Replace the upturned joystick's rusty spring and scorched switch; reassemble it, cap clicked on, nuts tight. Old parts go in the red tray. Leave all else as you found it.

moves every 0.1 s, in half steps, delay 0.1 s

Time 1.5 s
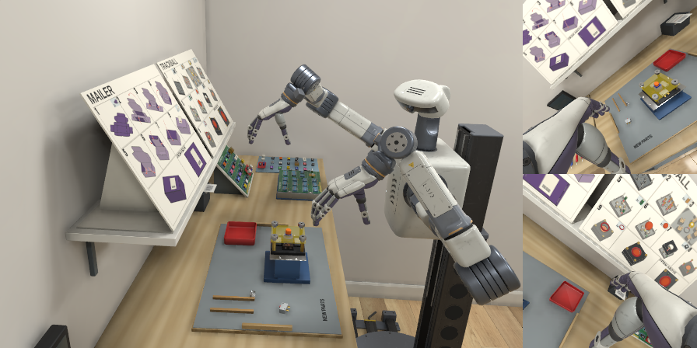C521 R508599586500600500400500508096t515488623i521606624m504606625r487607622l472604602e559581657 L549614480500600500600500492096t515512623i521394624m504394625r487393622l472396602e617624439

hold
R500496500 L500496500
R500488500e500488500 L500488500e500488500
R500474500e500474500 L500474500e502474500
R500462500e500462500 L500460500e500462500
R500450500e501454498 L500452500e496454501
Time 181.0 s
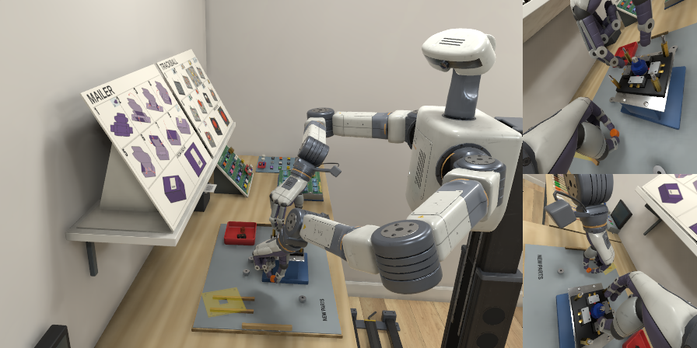C521 R521643524500600500425500434037t515521625i523572626m507573625r490540565l479539559e554593623 L511663493500600500571500430005t515467624i516441625m507455565r490458558l478459553e560591402

R502478516485474516500
R506464532479460522500
R507452544474456521500
R507450554471458517500
R504458559473462515500
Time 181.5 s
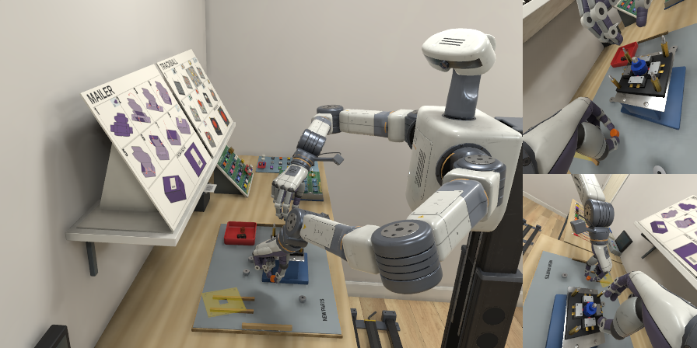C521 R522634531488598482447479418037t515521625i523572626m507573625r490540566l479539560e564592636 L511663493500600500571500430005t515467624i516441625m507455565r490458558l478459553e560591402

R503470561476466512500
R501500553478468510500e561536538
R501534545475468508500e552576520
R499560539475466506500e544600504
R499574531473464507500e531608484
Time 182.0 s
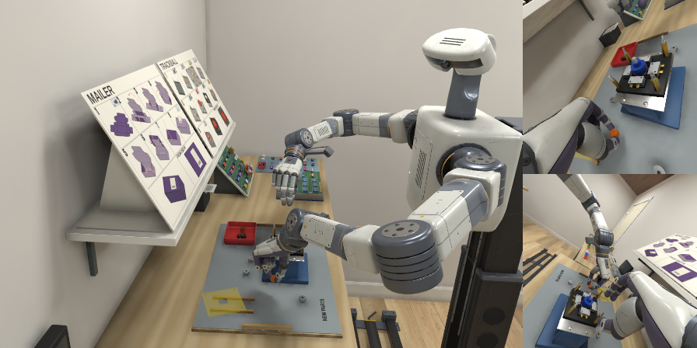C521 R523634544488590457476456414037t515521625i523572626m507573625r490540566l479539560e582599649 L511663493500600500571500430005t515467624i516441625m507455565r490458558l478459553e560591402

R498582519472464505500e516598471
R500578508482476502500
R500566502
R502556501
R502546501500500502500
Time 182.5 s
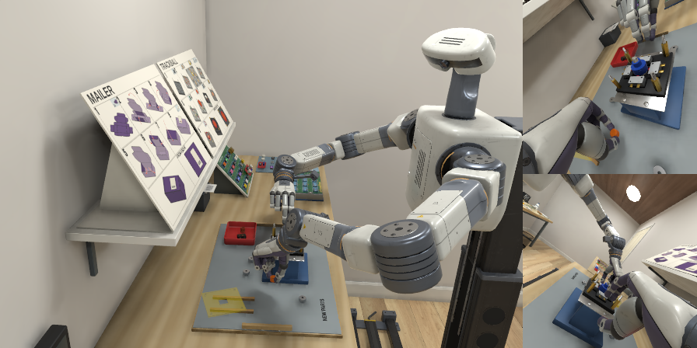C521 R523652547496582443494442418037t515521625i523572626m507573625r490540566l479539560e587619644 L511663493500600500571500430005t515467624i516441625m507455565r490458558l478459553e560591402

R500526500
hold
hold
hold
R501508498 L500478502500514500500
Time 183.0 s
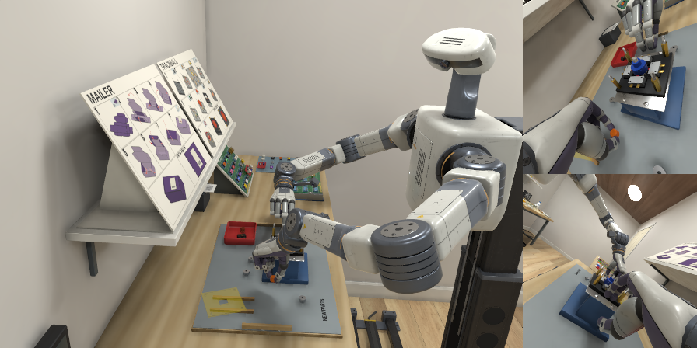C521 R523657547496582443495442418037t515521625i523572626m507573625r490540566l479539560e587622643 L511663493500600500571500430005t515467624i516441625m507455565r490458558l478459553e560591402

R501518494 L501456506500532500500
R501522494 L504434516500540500500e493452504
R501518498 L510424531500540500500
R500516500 L516422550500540500500
R500516502m499499500 L522430565500540498500
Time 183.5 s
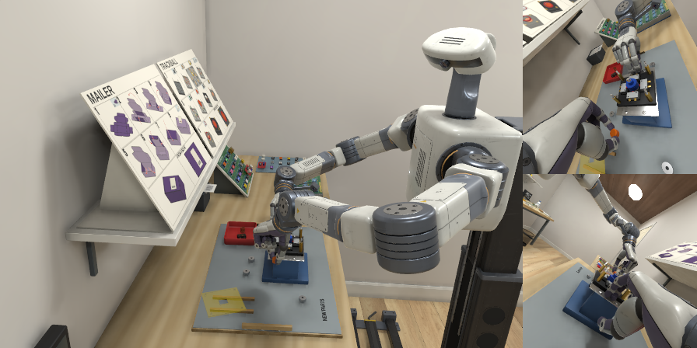C521 R523661546496582443495442418037t515521625i523572626m507574625r490540566l479539560e587624642 L512649497499600500549500413005t515467624i516441625m507455565r490458558l478459553e559583403

R500518500501500498500i501500500 L524446579500540498500
R500520500 L525466584500538498500e452484557
Rm500496500 L524482581500538500500
Ri500497499m500495500 L520496571500540500500
Rm499493500 L515508554500540500500
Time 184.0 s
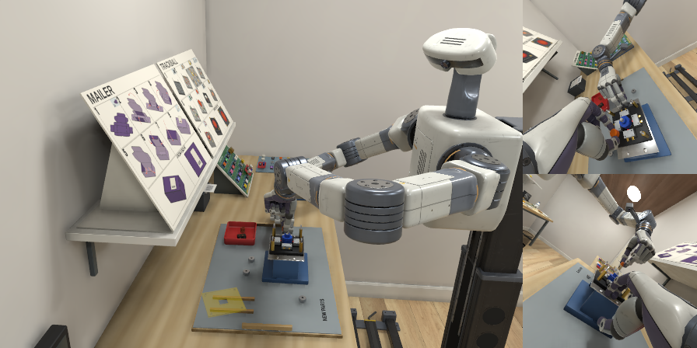C521 R523661547496581441495441419040t515521625i524575626m507577625r490540566l479539560e588625641 L519638518500600500514500401005t515467624i516441625m507455565r490458558l478459553e548578416

Ri500496499m499492500 L509516535500536498500
Ri500496500 L502514518502522500500
Ri500496500m500491501
Ri500495500m500491500
Rm499491500 L498500499
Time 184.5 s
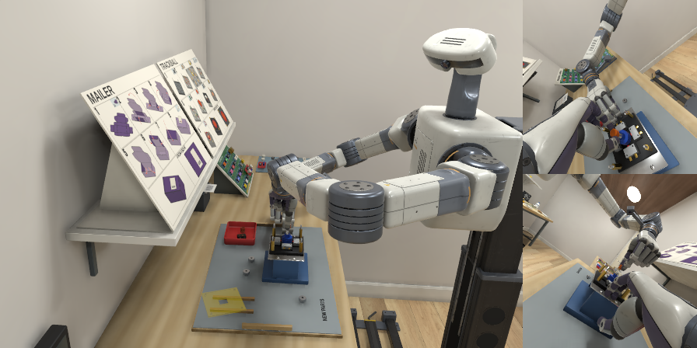C521 R523661546495581441495441419038t515521625i524573625m506575626r490540566l479539560e588625641 L521640524500600500493500400005t515467624i516441625m507455565r490458558l478459553e543582424

Rm499490500
Rm499490499 L496504501
Ri499497499 L494510501500500498500
Rm500490499 L494516499
L496516499
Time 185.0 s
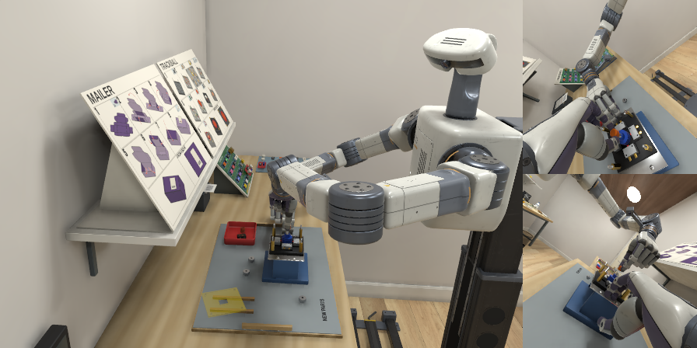C521 R523661546495581441495441420037t515521625i524572625m506574626r490540566l479539560e588625641 L521641524500600500493500400005t515467624i516441625m507455565r490458558l478459553e542583424

Rm500489499 L496514501
Rm500489498 L498512500
L498512500
L498510500
Ri500499500m499488498 L496506501
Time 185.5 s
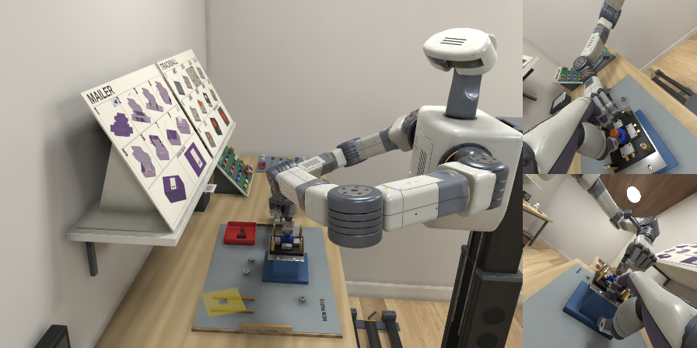C521 R523661546495581441495441420037t515521625i523571625m506574626r490540566l479539560e588625641 L521645524500600500493500400005t515467624i516440625m507455565r490458558l478459553e542584424

hold
hold
Rm500488497
Rm500487497
Ri500500501 L496502499
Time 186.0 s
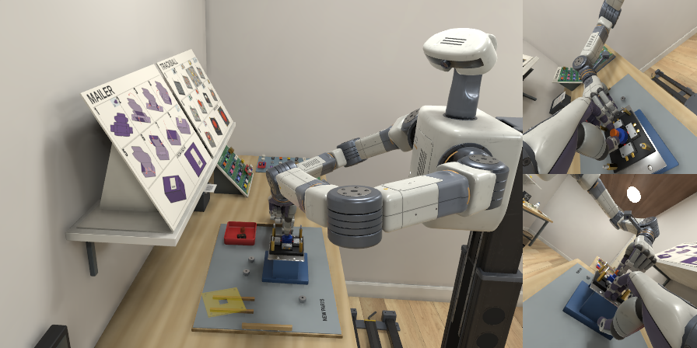C521 R523661546495581441495441420037t515521625i524571625m506574626r490540566l479539560e588625641 L521645524500600500493500400005t515467624i516440625m507455565r490458558l478459553e542585424

L494502499
hold
Rm499486497
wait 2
Ri500500499 Lt500497499i500503499
Rm500486496 Lt501500500i500501500
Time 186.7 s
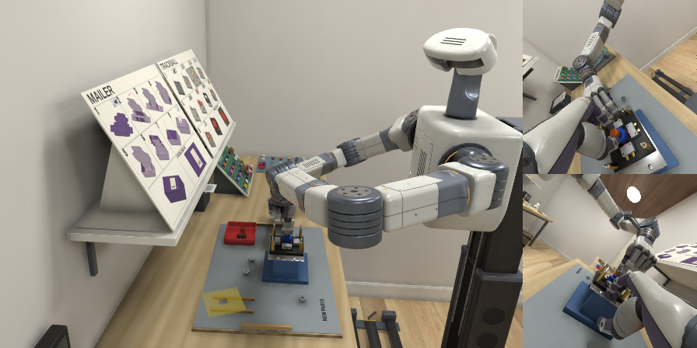C521 R523661546495581441495441420037t515521625i523572626m506574626r490540566l479539560e588625641 L521645524500600500493500400004t516467624i516440625m507455565r490458558l478459553e542585424

Lt500502500i500498500
L496500501t500503500i500497500
Ri501500500m500485497 L496490501e498488500
L499480502e500482500
L499482511496500501500i500498500m500502503r500502503l500501502
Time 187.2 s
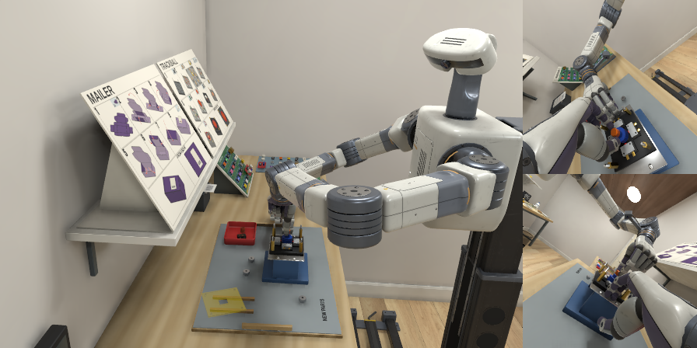C521 R523661546495581441495441419037t515521625i524572625m507573625r490540566l479539560e588625641 L521644524500600500493500400009t516470624i516437625m507455565r490458558l478459553e542584424

L498490517492500500500t499501500m500502504r501503504l501502503
L496496526490500500500m500502505r500501506l501501505
L497500530490500500500i499499500m499499506
Ri499501501m499484497 L499504521r500499503l500500503
L498506509m499499504r500500502
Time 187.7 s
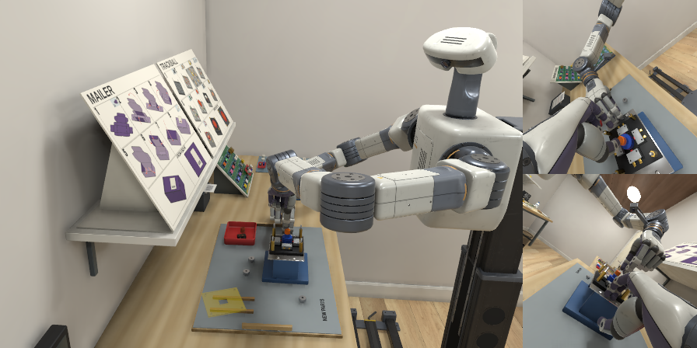C521 R523661546495581441495441419037t515521625i524572625m507573625r490540566l479539560e588625641 L521641528500600495493495400010t515471624i516435625m507458569r490460563l479461557e539580431

Rm499484496 Lr500500502l500500501
Rm499483496 Lm500500501
hold
Ri500499499m499484496
hold
L496506501
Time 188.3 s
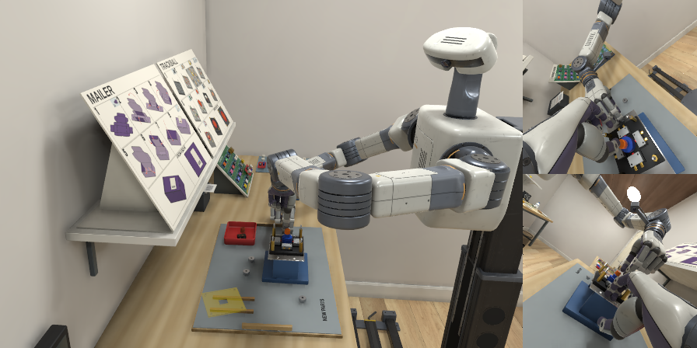C521 R523661546495581441495441420037t515521625i523573626m506573625r490540566l479539560e588625641 L521642530500600493493493400011t515471624i515434625m506457574r490460566l478461559e539580432

L496512501
L499516502
L499516502
L498522500
Rm500484496 L496526499t501500501
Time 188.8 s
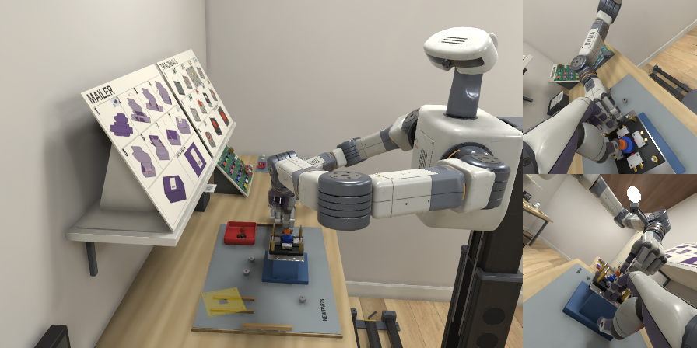C521 R523661546495581441495441419037t515521625i523572625m506573625r490540566l479539560e588625641 L521643530499600493493493400012t514472624i515434625m506457574r490460566l478461559e539581432

L496530499
L498534499t501499501
L498534499
hold
hold
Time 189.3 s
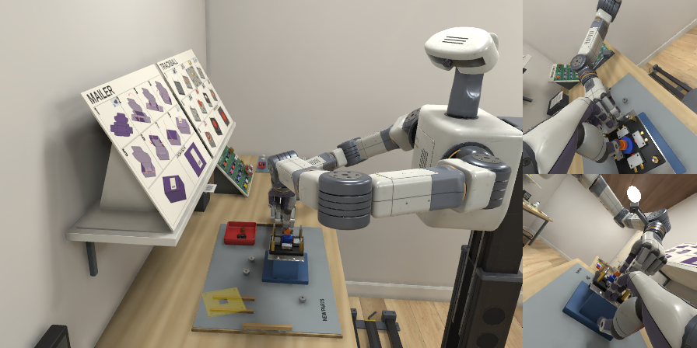C521 R523661546495581441495441419037t515521625i523572625m506573625r490540566l479539560e588625641 L521643530499600492494492401012t515473624i515434625m506457574r490460566l478461559e538581433

L497522497
Rm500483496 L497506497
L496490499e503492495
Re497496503 L496476499t501499500e503484495
L498476500t501500500
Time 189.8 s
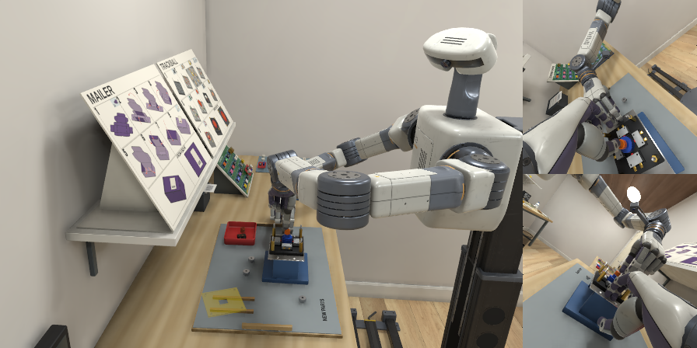C521 R523661546495581441495441420037t515521625i523572625m507573625r490540566l479539560e588626641 L521642530500600492493492401011t515471625i515434625m506457574r490460566l478461559e538580432

Lt500501500
R500522502m499483495 Lt500501500
L496502501
hold
Lt500501500i500498501m500500501
Lt499509502i500488503m499499512
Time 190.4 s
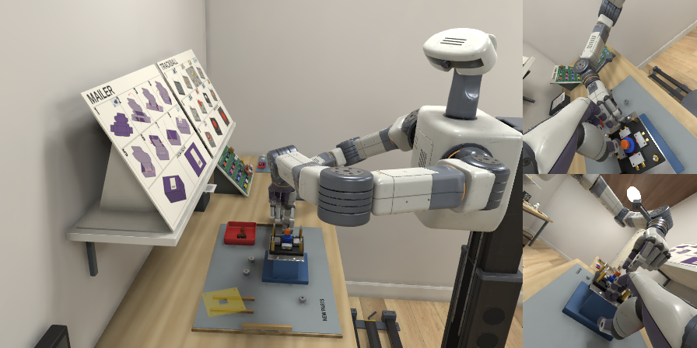C521 R523661546495581441495441420036t515521625i523572625m506572625r490540566l479539560e587625641 L521639530500600493493493400012t515472625i515434625m506457574r490460566l478461559e539578432

Lt499523502i504475502m499488533
Lt500533499i507471499m498458546
Rm500484496 Lt501530496i507474496m500446536
Li505484496m501452515
Lt500508498i503492498m502474502
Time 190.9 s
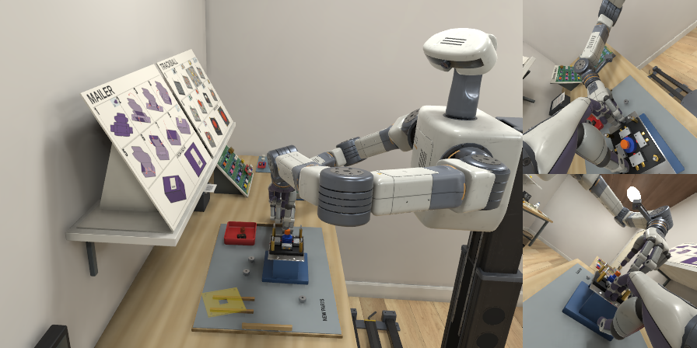C521 R523661546495581441495441420036t515521625i523572625m506572625r490540566l479539560e587625641 L521639530500600493493493400088t515508624i522398625m505411626r490460566l478461559e539578432

Lm501488499
Lm501488499
L497502503i500501500m501488498
L488494493500496500500m501487498
L476486479502492500500m501487498
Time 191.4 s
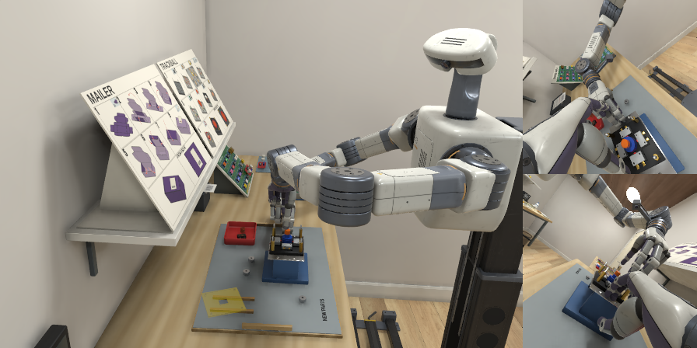C521 R523661546495580441495440420037t515521625i523572625m507573626r490540566l479539560e588625641 L521638529500600493494493400096t515512623i524394624m507398625r490460566l478461559e539578431

L458490457502488500500m500493499
L441502436502488500500m499503501
Rm499483495 L430516425502488500500m499506501e522512457
L427526421502486500500
L427534423502486500500
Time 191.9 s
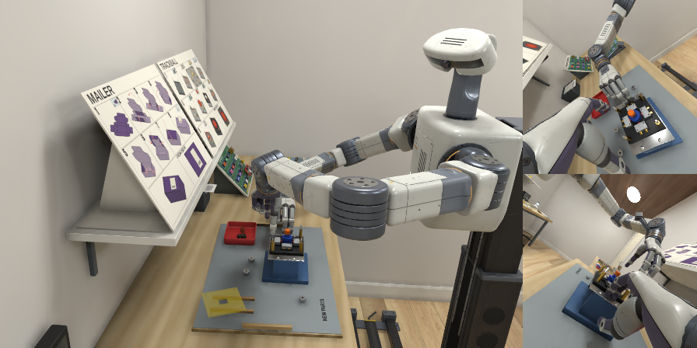C521 R523661546495581441495441420036t515521625i523572625m506572625r490540566l479539560e587625641 L508638514500600495504495400096t515512623i524394624m506392625r490460566l478461559e543580423

L430538425502488500500
L430544425502488500500
L432548426500488500500
L435554430500486502500e508522490
L438558433502486501500
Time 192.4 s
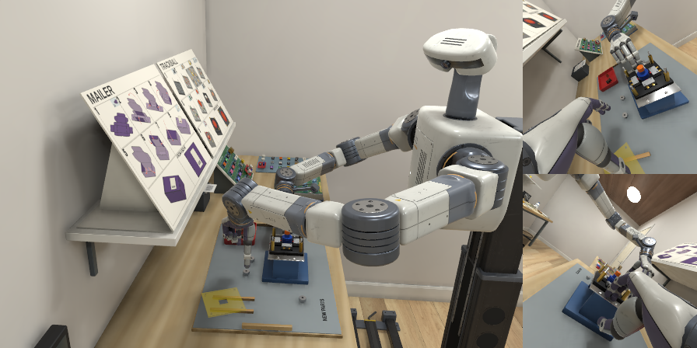C521 R523661546495581441495441420036t515521625i523572625m506572625r490540566l479539560e587625641 L490649494501600497516497401096t515512623i524394624m506393625r490460566l478461559e548588416

Rm499484496 L444560442502488501500
L455560453502488500500
L470554472502486500500
Rm500485496 L482546484500488502500
L490528494500492502500
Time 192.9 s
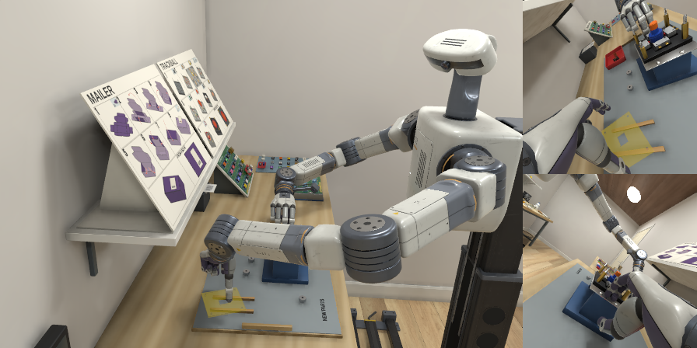C521 R523661546495581441495441420036t515521625i523572625m506572625r490540566l479539560e587625641 L480664482501600500528500404096t515512623i524394624m506393625r490460566l478461559e549595416

L496512499
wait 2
Rm500485497
L496504501
L496512501
L499524502
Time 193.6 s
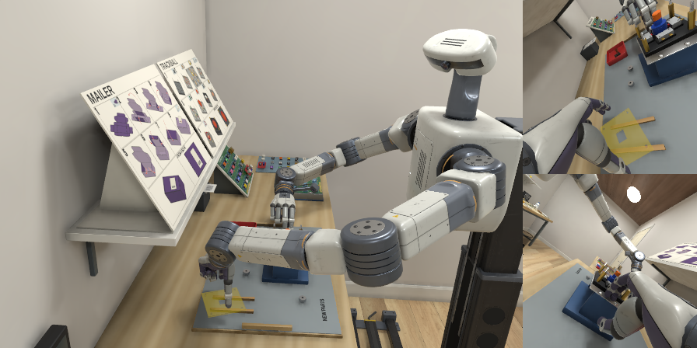C521 R523661546495581441495441420036t515521625i523572625m507573625r490540566l479539560e587625641 L479666481500600500530500405096t515512623i524394624m506393625r490460566l478461559e549597415

L499530502
L498530500
L496526501e498506507
Rm499484496 L498524500
L498518500
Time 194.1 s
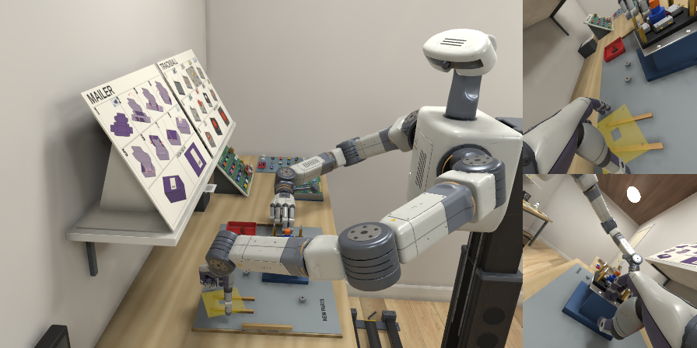C521 R523661546495581441495441420037t515521625i523572625m507573625r490540566l479539560e587625641 L479672481500600500530500405096t515512623i524394624m506393625r490460566l478461559e549600417

L498514500
hold
hold
hold
Lt500495501i500510501m500506500
hold
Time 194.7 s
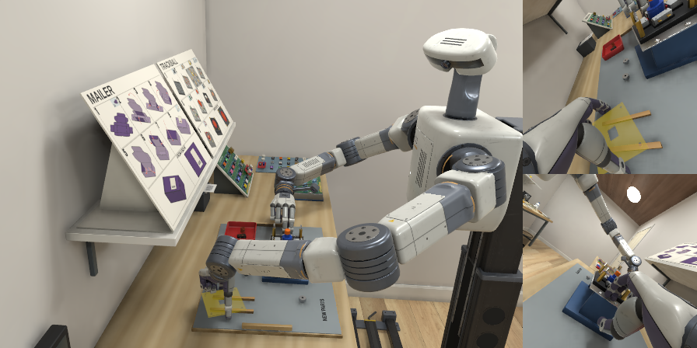C521 R523661546495581441495441420036t515521625i523572625m506573625r490540566l479539560e587625641 L479675481500600500530500405096t515512623i524394624m506393625r490460566l478461559e549601417

Lt500495501i500508501m500506500
Lt500498501i499501501m500506501
Lm500506500
Lt500496501i500503500m500501500
Lt500490502i500505500m500501500r500500499
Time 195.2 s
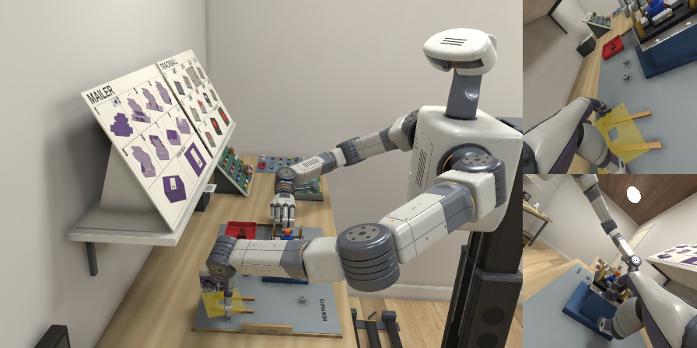C521 R523661546495581441495441420036t515521625i523572625m506573625r490540566l479539560e587625641 L479675481500600500530500405095t515511623i524401625m506402625r490460566l478461559e549601417

Lt500486503i500506501m500503501r500500497l501500497
Lm500504500
Lt500489502i500507501m500505500r500500497
Lr500500497l501500498
Ll501500498
Lt501489502r500500497l500500498
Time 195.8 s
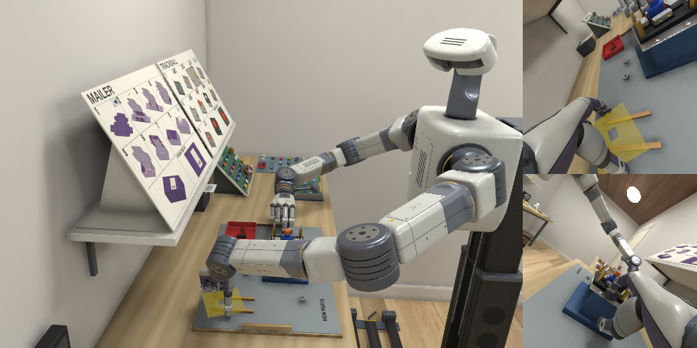C521 R523661546495581441495441420036t515521625i523572625m506573625r490540566l479539560e587625641 L479675481500600500530500405092t514508624i524402625m506401625r490460562l479461556e549601417

L498500500
L498488500r500499497l500500498
L498470500500498500500
L501446506500486500500
L507428513500470500500r500499498l500499499
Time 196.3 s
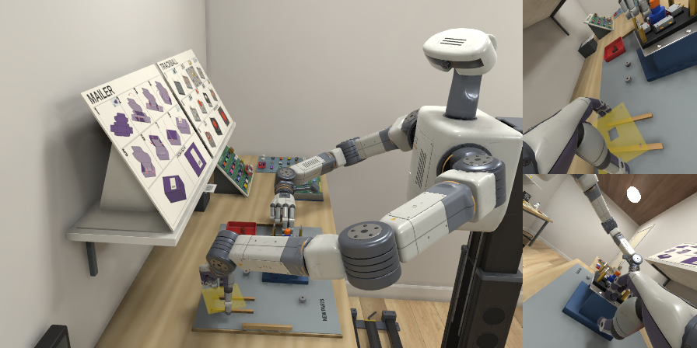C521 R523661546495581441495441420036t515521625i523572625m506573625r490540566l479539560e587625641 L479670481500600500532500405092t515508624i524402625m506401625r490459558l479461553e549600416

L518416524500462500500e513428470
L531416535500460500500
L545424549500458498500r499499499l500499499
L556434558500458498500
L561444565500458498500
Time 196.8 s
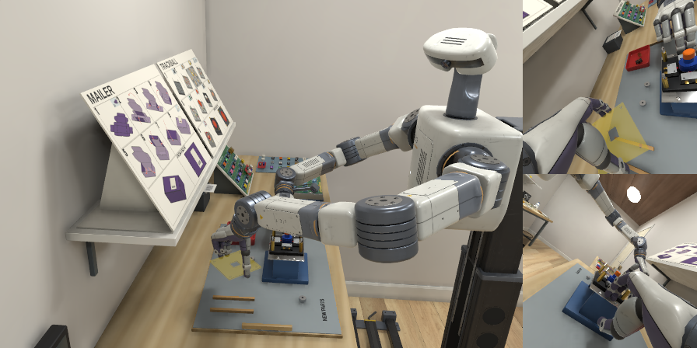C521 R523661546495581441495441420036t515521625i523572625m506573625r490540566l479539560e587625641 L488649490500600500562500422092t515508624i524402625m506401625r490458556l478459551e552583410

L564454569501458498500
L565466572501458498500
L566472574500458500500
L568482574500458500500
L568490574500458500500e456488571
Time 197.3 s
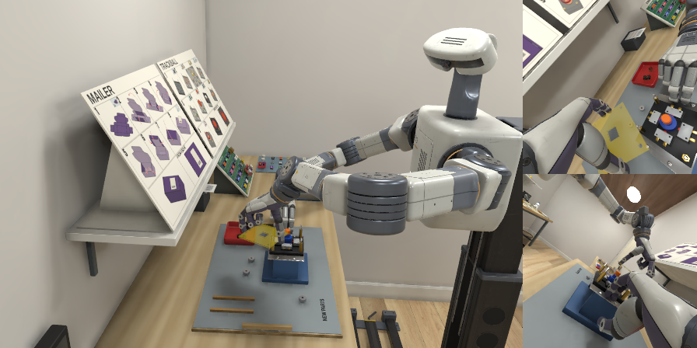C521 R523661546495581441495441420036t515521625i523572625m506573625r490540566l479539560e587625641 L506639508499600499586500450092t515508624i524402625m506401625r490458556l478459551e549574415

L562502567501458498500e455488585
L554508559501458498500e458496589
L538518544500460498500
L524526529500462498500
L512522514500474500500
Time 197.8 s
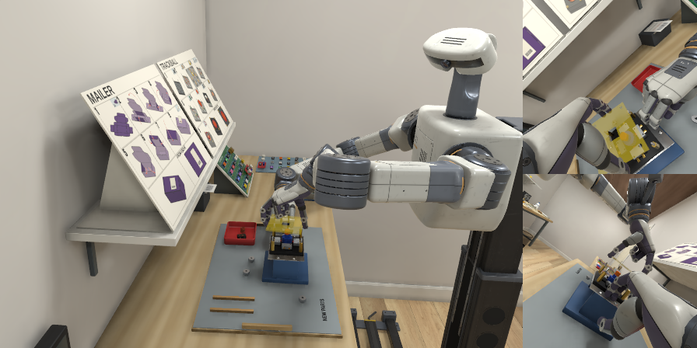C521 R523661546495581441495441420036t515521625i523572625m506573625r490540566l479539560e587625641 L520640523500600500599500484092t515508624i524402625m506401625r490458556l478459551e538573436

hold
hold
L496502501500500498500
hold
hold
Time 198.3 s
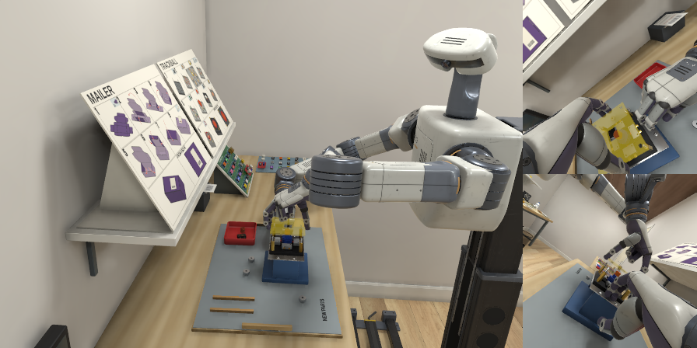C521 R523661546495581441495441420036t515521625i523572625m506572625r490540566l479539560e587625641 L521642524500600500600500493092t515508624i524402625m506401625r490458556l478459551e536575441

hold
L496506501500498500500
L494512501
L494516501
L496516501
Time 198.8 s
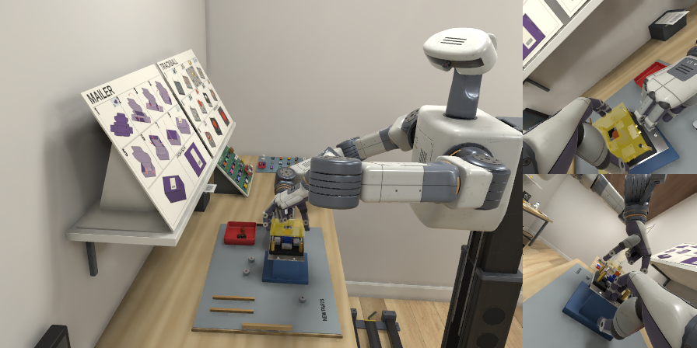C521 R523661546495581441495441420036t515521625i523572625m506573625r490540566l479539560e587625641 L521643524500600500600500494092t515508624i524402625m506401625r490458556l478459551e535576442

L496516501
L496514501
L498514500
L498514500
L496512501
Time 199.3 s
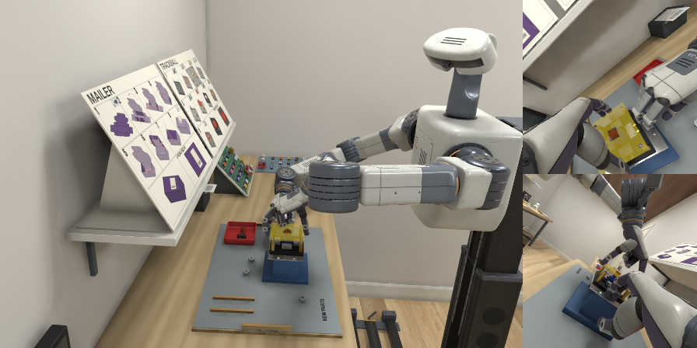C521 R523661546495581441495441420036t515521625i523572625m506573625r490540566l479539560e587625641 L521647524500600500600500494092t515509624i524402625m506401625r490458556l478459551e535578442

L496510501
L499508502
L499506502
L496504501
hold
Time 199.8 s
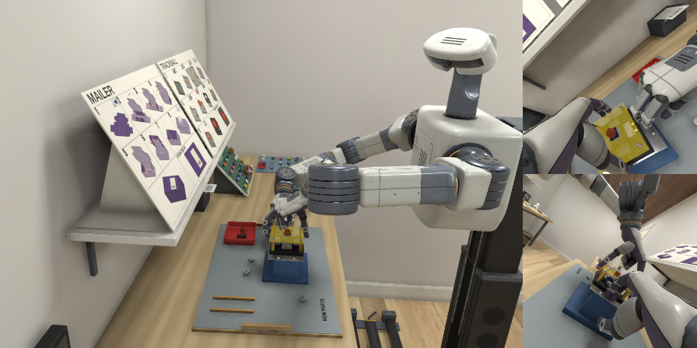C521 R523661546495581441495441420036t515521625i523572625m506573625r490540566l479539560e587625641 L521648524500600500600500493092t515509624i524402625m506401625r490458556l478459551e535579442

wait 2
Lt500495501i500503501m500502500
Lt500501500i500501500m500501500
Lt500502500i500498500m500498500
L498500500t500503499i500496500m500496500
L498488500t500503499i500492499m500492500r500501502l500501501e501482504
L496472501t500501500m500494500r501503503l501503503e502474501
L497460503m500497500r500501506l501502505
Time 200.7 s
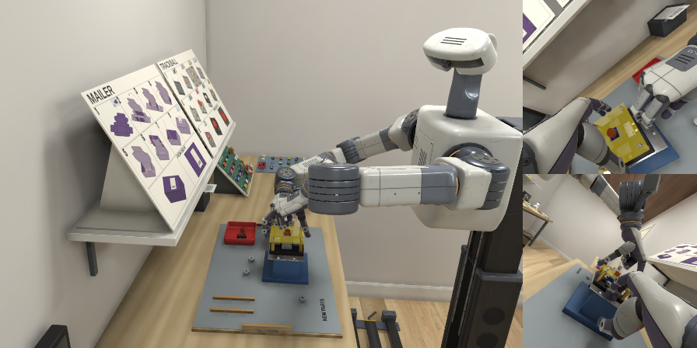C521 R523661546495581441495441420036t515521625i523572625m506573625r490540566l479539560e587625641 L521648524500600500600500494096t515513623i525396625m506396625r490458556l478459551e535578442

L499458502i499500500r500501504
L496472501r500500503
Lt500499500r500500502l500500502
Lr500500502
Lr500500502l501500502
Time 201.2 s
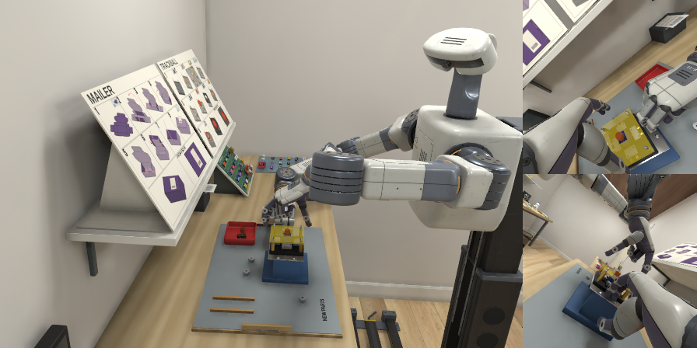C521 R523661546495581441495441420036t515521625i523572625m506573625r490540566l479539560e587625641 L521640524500600500600500493096t515513623i524393624m506393625r490460562l478461556e536573441

Lr500500502l501500502
Lr500500502
hold
Lr500500501
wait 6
L489498499500514500500t500487502i500514502m500510500
L483494496500528500500t500485502i500517502m500512500
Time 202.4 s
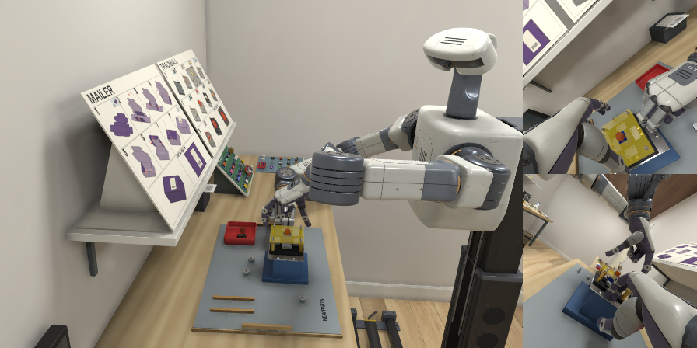C521 R523661546495581441495441420036t515521625i523572625m506573625r490540566l479539560e587625641 L521640524500600500600500493096t515512623i524393624m506393625r490460566l479461559e536573441

L476492494500534500500i500514500m500512500
L471492493500534500500i500510499m500512500
L465492490500534498500i500511500m500512500
L460492489500534498500t500498498i500513500m500512500e518492463
L453496487502534500500t500493499i500512500m500512500e518494465
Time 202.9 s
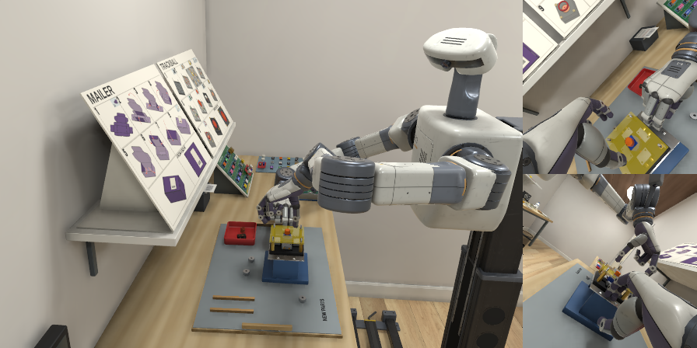C521 R523661546495581441495441420036t515521625i523572625m506572625r490540566l479539560e587625641 L516638523500600500595500469068t515496626i524414625m506411625r490460566l479461559e539573432

L451502485502534500500t500490500i500507500m500512500
L449510484500534500500t500489500i500505500m500507500
L449516486500536500500t500489500i500504500m500505500
L453526487500536500500t500489500m500503500
L458534490500534500500t500498500i500503500m500503500
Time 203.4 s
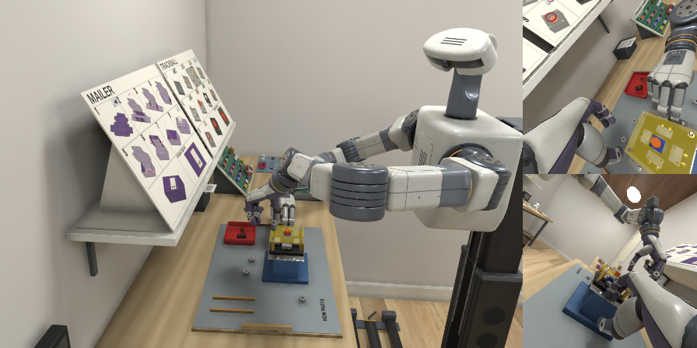C521 R523661546495581441495441420036t515521625i523572625m506573625r490540566l479539560e587625641 L503638518500600500579499438039t515483625i524430625m506428625r490460566l479461559e543573424

L465542490500534500500t500497500i501500500m500501500
L471548491500534500500t500496499i500501499m500502499
L476550494500534500500t501490498i499504499m500504499r500500498l500499498e497526503
L481550497500534500500t500499500i500499500m500499500r500500501l500500501e495530505
Rm500484497 L485546498500526502500i500498501m500498501r500500501l500500501e495532505
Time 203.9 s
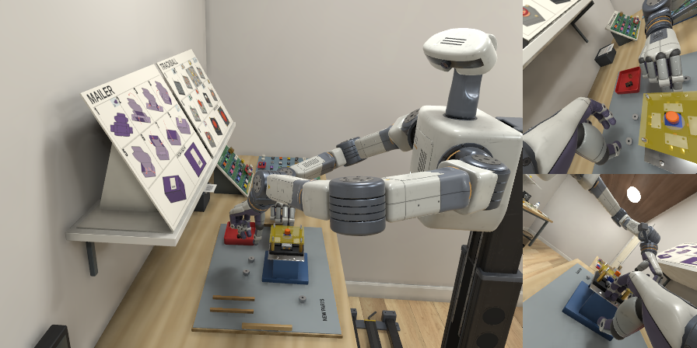C521 R523661546495581441495441420036t515521625i523572625m506572625r490540566l479539560e587625641 L495649515501600500556499417026t515474624i524433624m506433625r490460565l479461559e543580424

L489546499500518502500e497528505
L492544500500510500500
L494536499
L496532499
Rm499484496 L496528499
